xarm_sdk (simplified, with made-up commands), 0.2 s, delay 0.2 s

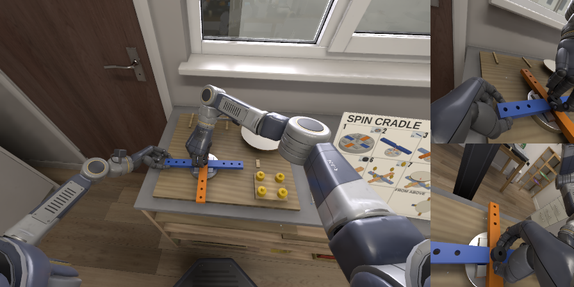R 482 50 69, 0 0 -100, -89 46 0, 25, tips 14 27 124, 23 67 125, 6 65 124, -10 40 64, -21 39 58. L 485 189 48, -2 -80 -60, -100 3 0, 13, tips 16 -27 124, 16 -66 125, 6 -45 63, -10 -43 56, -22 -42 51. Base. Head 0 50. Camera 112 5 604, 65 0 -76, 0 -100 0
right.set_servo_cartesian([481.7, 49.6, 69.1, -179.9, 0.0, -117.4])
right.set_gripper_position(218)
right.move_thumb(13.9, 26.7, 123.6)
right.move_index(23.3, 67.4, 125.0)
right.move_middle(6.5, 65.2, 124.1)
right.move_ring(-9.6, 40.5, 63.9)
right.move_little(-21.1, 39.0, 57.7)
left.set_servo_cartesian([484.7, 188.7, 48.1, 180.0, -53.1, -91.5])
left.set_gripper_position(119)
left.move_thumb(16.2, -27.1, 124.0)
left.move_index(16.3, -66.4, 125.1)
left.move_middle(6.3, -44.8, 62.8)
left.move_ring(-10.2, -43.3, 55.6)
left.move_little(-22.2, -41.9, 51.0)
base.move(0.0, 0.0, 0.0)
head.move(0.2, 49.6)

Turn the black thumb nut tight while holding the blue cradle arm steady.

right.set_servo_cartesian([481.2, 47.2, 69.0, -179.6, 0.1, -166.7])
right.set_gripper_position(79)
right.move_thumb(18.2, 45.6, 117.9)
right.move_index(22.4, 56.1, 122.0)
right.move_middle(5.5, 57.2, 121.1)
right.move_ring(-9.5, 40.4, 59.6)
right.move_little(-20.3, 39.0, 54.1)
left.set_servo_cartesian([484.5, 187.0, 48.7, 180.0, -53.0, -91.5])
left.set_gripper_position(0)
left.move_thumb(18.6, -47.2, 117.9)
left.move_index(18.5, -46.9, 119.0)
left.move_middle(6.3, -44.6, 63.0)
left.move_ring(-10.4, -43.5, 55.4)
left.move_little(-21.4, -41.1, 50.8)
